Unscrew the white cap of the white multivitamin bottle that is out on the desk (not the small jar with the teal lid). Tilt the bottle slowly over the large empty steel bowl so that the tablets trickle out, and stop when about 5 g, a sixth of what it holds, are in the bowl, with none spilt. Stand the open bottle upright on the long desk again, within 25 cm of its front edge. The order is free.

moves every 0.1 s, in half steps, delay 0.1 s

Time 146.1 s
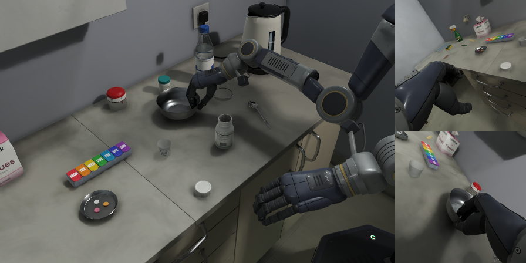C540 R494669482474597500404474498002t515539625i521558626m504553626r487554622l472557609e583632429 L535645363465593513593533514065t515493625i521414626m503413626r488413622l472411609e644646348

Rt501513495i499490497m500499498l501499500
Rt501515494m500498498r501497499l501499500
Ri500491497m500497499l500499500
hold
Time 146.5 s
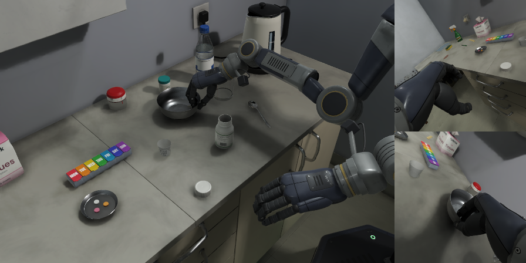C540 R494669482474597500404474498000t516540624i521556626m504553624r487551622l473555610e583632429 L535645363465593513593533514065t515493625i521414626m503413626r488413622l472411609e644646348

Rm500498500l500499499
Rt500514495r500498499
Rt501520492i499488495m500497499r500497499
Rt501522491i499487495m501497498
R503496500t501523490m501497498
R503494500
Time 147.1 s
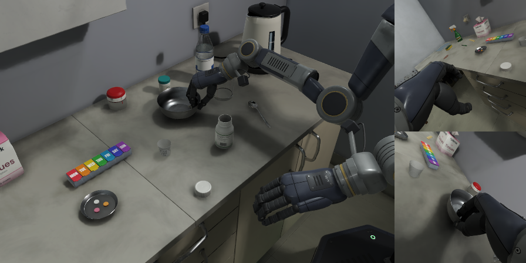C540 R494669482474597500404474498000t516540624i522555626m504551624r487551622l473554609e583632429 L535645363465593513593533514065t515493625i521414626m503413626r488413622l472411609e644646348

R501490498i498487494r501496498
R501486498e490492496
R503484500
R503482500
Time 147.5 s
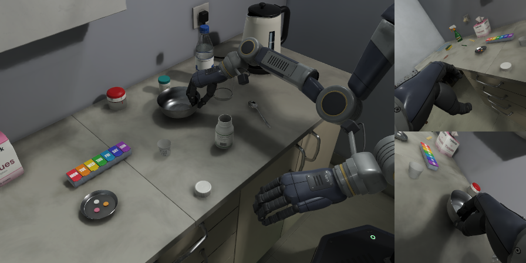C540 R494667482474597500404474498000t516540624i521555625m505552624r488550622l473554609e582631428 L535645363465593513593533514065t515493625i521414626m503413626r488413622l472411609e644646348

R501478498
R501478498t500521491i499485494m500496498r500498499
R501482498
R503486500
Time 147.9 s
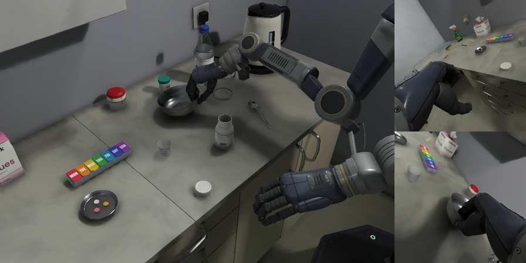C540 R495663482474597500403474498000t516541624i521556626m505552624r488550622l473554609e581630428 L535645363465593513593533514065t515493625i521414626m503413626r488413622l472411609e644646348

R503490500
hold
hold
hold
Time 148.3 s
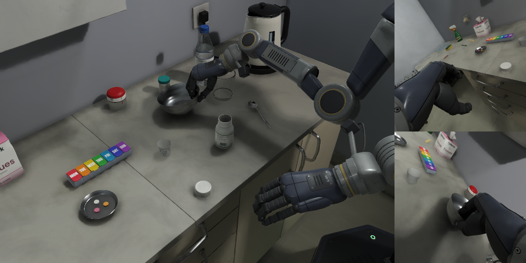C540 R495662482474597500403474498000t516541624i520556626m505552624r488550622l473554609e581630428 L535645363465593513593533514065t515493625i521414626m503413626r488413622l472411609e644646348

R503492500t499520492r500497499l501500500
R504486498
R507476498502498501500
R508470497504496501500
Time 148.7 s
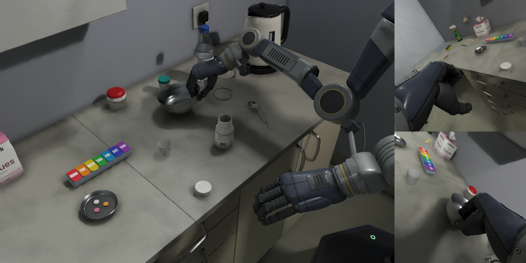C540 R495660482474597500403474498000t516541624i520556626m505552624r487550622l473555609e581630428 L535645363465593513593533514065t515493625i521414626m503413626r488413622l472411609e644646348

R510466495511492502500
R512466492516490503500
R517468493516490503500
R517472493517488504500e511506494
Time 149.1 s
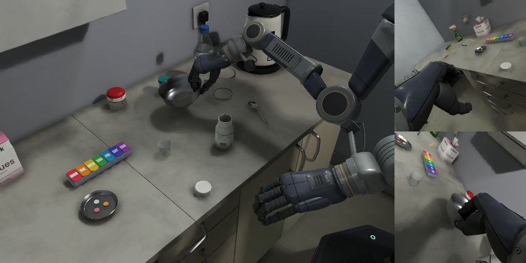C540 R497653482472596507404473490000t516541624i520556626m505552624r487550622l473555609e582630427 L535645363465593513593533514065t515493625i521414626m503413626r488413622l472411609e644646348

R518476492517488504500
R519478490516488503500t498519492r501496498l499500500
R521480491516488503500
R521482491517488504500
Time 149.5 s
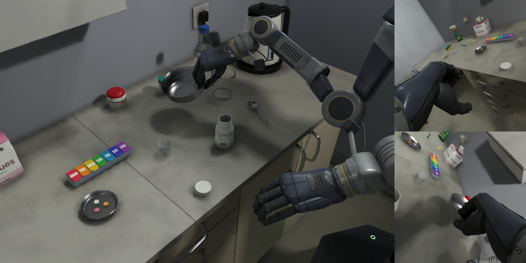C540 R500648480469594516406473478000t516541624i520556626m505552624r487550622l473555609e585633426 L535645363465593513593533514065t515493625i521414626m503413626r488413622l472411609e644646348

R521484491517488504500
R521486491516488503500
R522488490516488503500
R523488491517488504500
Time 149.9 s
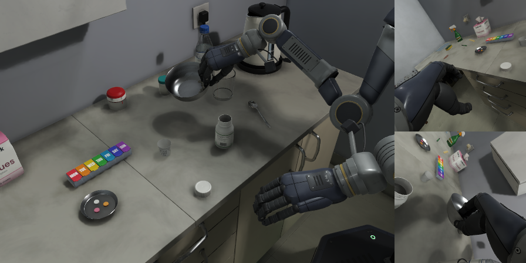C540 R504645479465590525410474466000t516541624i520556626m505552624r487550622l473555609e591636427 L535645363465593513593533514065t515493625i521414626m503413626r488413622l472411609e644646348

R523490491517488504500
R522490490516488503500
R523490491516490503500
R525492490517488504500
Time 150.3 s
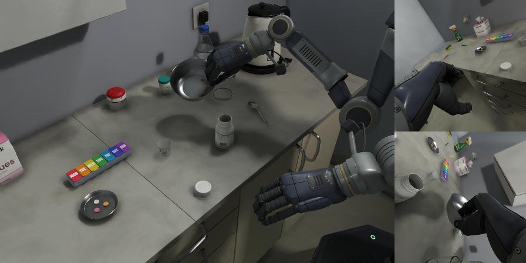C540 R509643477460586533414477455000t516541624i520556626m505552624r487550622l473555609e598639428 L535645363465593513593533514065t515493625i521414626m503413626r488413622l472411609e644646348

R525492490517488504500
R525492490516488503500t497519492i500484493l500499500
R525492490516490503500
R525492490517488504500
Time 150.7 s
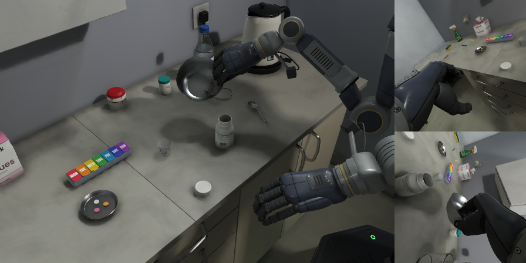C540 R514641475455580539419481445000t516541624i521556626m505552624r487550622l472555609e606643431 L535645363465593513593533514065t515493625i521414626m503413626r488413622l472411609e644646348

R526492491517488504500
R528492490514488505500i498486495
R530492489516488503500
R530492489516490503500
